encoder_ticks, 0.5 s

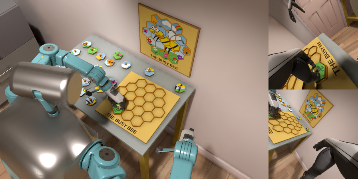R joints 76 119 -54 135 103 -51 7, 379 -404 192, 0 0 -100, 97 26 0, 96, tips 15 -12 123, 21 106 124, 4 106 125. L joints 93 34 -92 118 73 -50 7, 431 7 41, 0 0 -100, -19 98 0, 10, tips 15 -29 124, 15 -65 125, 7 -44 70. Torso joints 168. Base. Camera -13 -525 1104, 44 40 -80, 62 -78 -5
2918,3405,1435,3587,3221,1473,2123,96,15,-12,123,21,106,124,4,106,125,3105,2439,1002,3396,2875,1477,2127,10,15,-29,124,15,-65,125,7,-44,70,168,0,0,2048

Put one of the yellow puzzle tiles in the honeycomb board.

2917,3405,1435,3587,3220,1473,2124,96,15,-12,123,21,106,124,4,106,125,3141,2478,1032,3416,2993,1451,2014,12,15,-28,124,15,-66,125,6,-44,74,168,0,0,2048
